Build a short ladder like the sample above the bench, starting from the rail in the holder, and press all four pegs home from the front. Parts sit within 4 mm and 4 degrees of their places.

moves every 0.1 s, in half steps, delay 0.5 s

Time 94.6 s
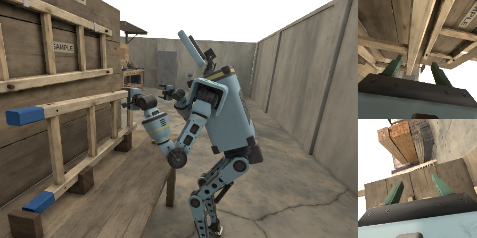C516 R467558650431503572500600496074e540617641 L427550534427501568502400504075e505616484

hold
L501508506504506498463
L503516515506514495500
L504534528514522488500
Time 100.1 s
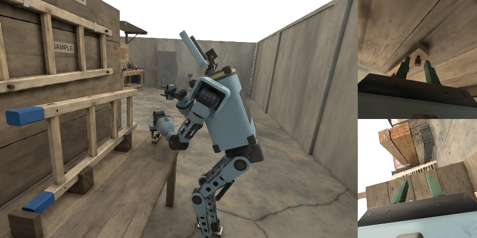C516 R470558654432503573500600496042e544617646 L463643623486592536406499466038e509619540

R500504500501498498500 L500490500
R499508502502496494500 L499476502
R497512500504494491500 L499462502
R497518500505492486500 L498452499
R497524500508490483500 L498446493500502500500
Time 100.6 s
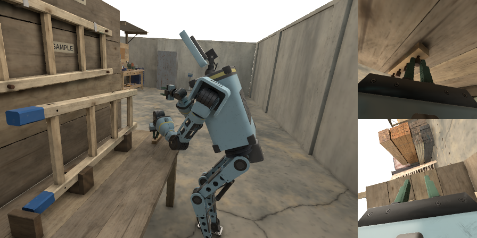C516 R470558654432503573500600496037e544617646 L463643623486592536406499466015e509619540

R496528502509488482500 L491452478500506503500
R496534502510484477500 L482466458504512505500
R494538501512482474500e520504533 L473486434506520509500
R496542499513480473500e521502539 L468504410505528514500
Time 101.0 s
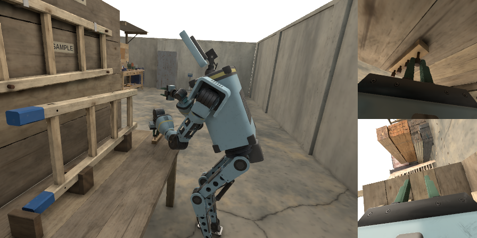C516 R470559654430504571504600498037e545617647 L463639623486592536406499466015e508618541

R496544499513480470500e522502537 L466514393505532516500
R497544500513480470500 L466516383504534521500
R497544500515480471500 L467516379502534524500
R499546502515480471500 L470516378498534526500
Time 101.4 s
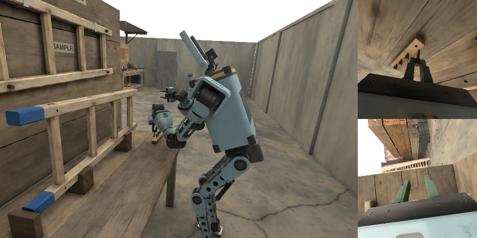C516 R469566655425510565518598505037e549619651 L461629618486591538405498470015e504617539

R498546503513478473500 L471516377494534528500
R498546503512478471500e518492539 L471516377491532528500
R499548502513478470500e514488538 L468516374486532532500
R499546502513480473500e513488535 L466516376483530535500
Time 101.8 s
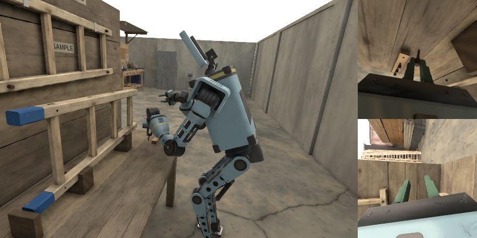C516 R468575655419522555537591518037e553619659 L454631596484588544401486492015e503619516

R499548502513478473500 L466516376479528537500
R502546501513478473500 L466516376475528539500
R502546504513478473500 L464516372471530541500
R502548501513476473500 L464514372467530543500e535424408
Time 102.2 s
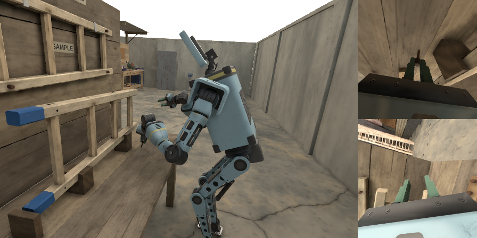C516 R468585656417534545551579534037e558618666 L447634570478586546407467517015e506616489

R503548502513476473500 L466510370464530543500
R505546504513476473500 L469508373462530544500
R504546505511476473500 L470506371460530542500
R505546504511476473500e503480530 L474506372460530540500e530422450
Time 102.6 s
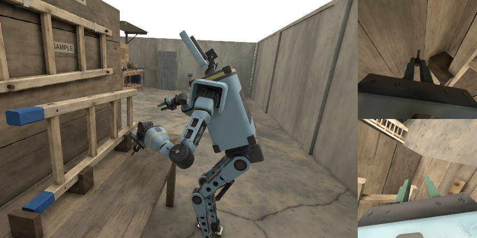C516 R468594656419546537559565548037e561615673 L441637547466585541422450539015e513605466

R506546505511476473500 L476504373459528537500e532438464
R506546505511474473500 L479502373459526534500e550478481
R506548505509474474500 L480500371457522533500e562512495
R508548506509474474500 L481500367454520530500e560526503
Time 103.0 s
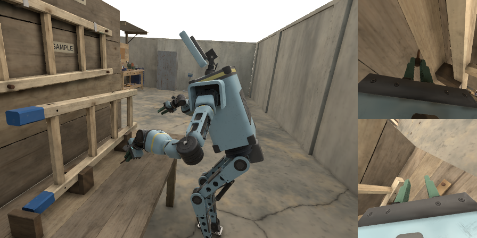C516 R469605657425560527560545566037e563613679 L432640515445578529456444570015e520588448

R508544506509474474500 L476496371451518531500e547530508
R507546508509474474500 L470494374448518531500e530530510
R508546506509474474500 L463488381446518531500e513528513
R507540508508474476500 L455480388443518532500e496528515
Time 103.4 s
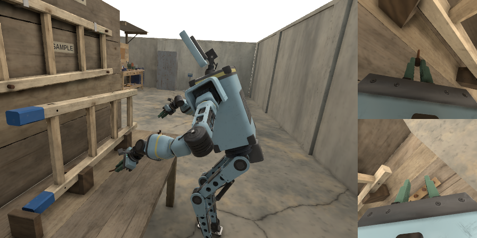C516 R470615658434573519554528579037e564608685 L427640488429568520487460591015e528576440

R508538506506478479500 L452478405443516529500e481526515
R508534506506482482500 L448478423448512525500e469522514
R506526505504484485500 L450478444460508520500
R506522505504486488500 L455484463472506514500
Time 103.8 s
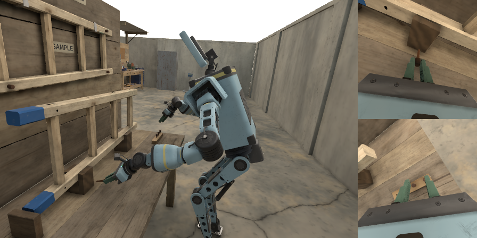C516 R472625659446583513541513590037e563605689 L422640460417555509507494600015e538580441

R505516504502490491500 L466488482482502507500
R503510502502494494500 L478494496493500502500
R502506501 L487498500
R500502500
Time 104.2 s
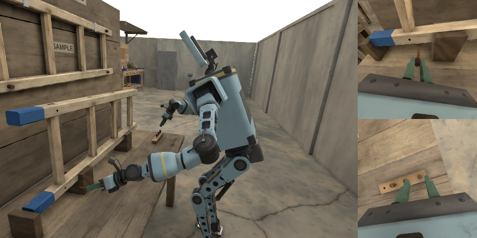C516 R473633661458590509527502596037e562603691 L411635439408538500515536592015e534585444

hold
hold
R498502499 L500500500
R497504500 L497502498
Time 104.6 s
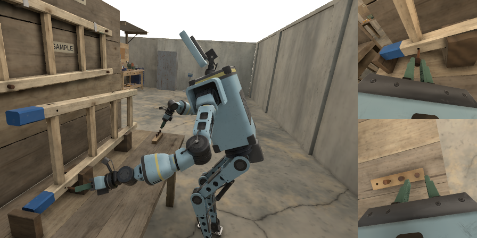C516 R474637662464593508519499598037e561602691 L404633434405532497514550586015e528587446

R497508500 L492504497500502497500
R496510502498498499500 L490502500
R496510499 L489500501
R494510501500500500500 L489502501
R494510501 L489500501
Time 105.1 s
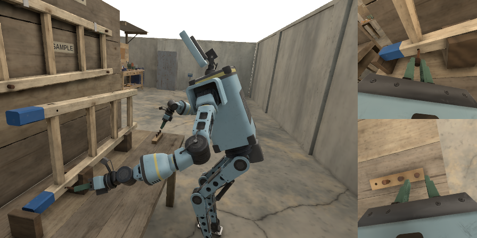C516 R474637662464593508519499598037e561602691 L403633434405532497514550586015e527587446

R496510502 L489500501
R497510500 L489500501
R496510499 L488500503
R496510499 L489500501
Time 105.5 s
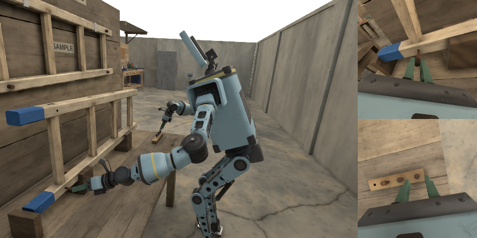C516 R473639662465593507518499598037e561602691 L401633434406533498515550585015e524585446

R494510501 L489500501
R496512502 L488500503
R496512499 L485500503
R496510499 L485500503
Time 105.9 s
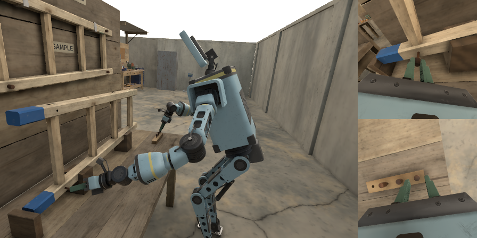C516 R473642662465593508518499598037e560603690 L399633434406533498515550585015e521585446

R496510499 L485500503e483494502
L483500502e480492503
R497504500 L480500503e479494504
L478500503e479494504
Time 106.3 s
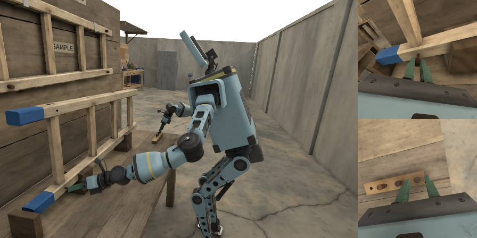C516 R472644662465593508518499598037e560604689 L396633435406533498515550585015e519585447

L478500503e478496506
L478500503e480498507
L478500503e478498509
L478500503e480496507
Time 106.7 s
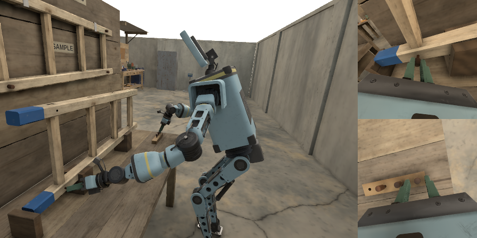C516 R471645662465593508518499598037e560604689 L395633435406533498515550585015e517584447

L478498503e480498507
Le484498505
L498500499
hold
